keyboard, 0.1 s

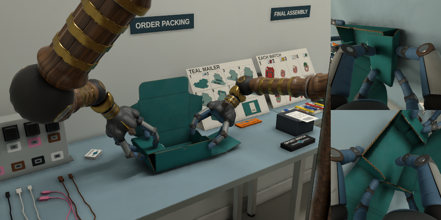R 117 529 1139, -69 64 -34, -44 1 90, 153, tips 0 -80 179, 45 0 179, 0 92 180, -42 1 179. L -97 500 1031, 49 82 30, -18 43 -88, 73, tips 0 47 179, 46 0 179, 0 -46 179, -45 0 179. Base. Camera 590, -1 34 94, 100 4 0

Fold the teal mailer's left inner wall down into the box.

R> x15 L> a1 f2 s1 k1 j2 x10 index -4 0 0 middle 0 3 0 ring -4 0 0
